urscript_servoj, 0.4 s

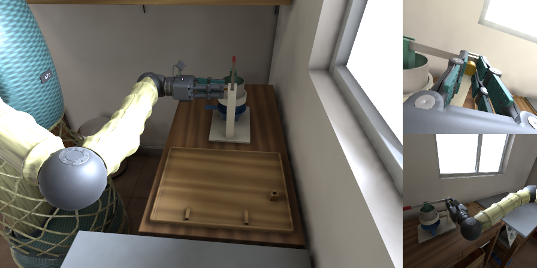R joints 80 30 82 122 -14 94 97, 770 23 210, 100 -1 0, -1 -100 0, 18. Torso joints 575. Base. Camera 812 -774 655, -10 78 -62, 99 11 -2
servoj([1.3969, 0.5249, 1.4246, 2.1251, -0.2403, 1.6375, 1.6912])
rq_move(214)
set_torso([0.575])
set_base([0.000, 0.000, 0.0000])

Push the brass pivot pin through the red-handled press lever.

servoj([1.4000, 0.5236, 1.4269, 2.1039, -0.2364, 1.6180, 1.6943])
rq_move(255)
set_base([0.000, 0.000, -0.0002])
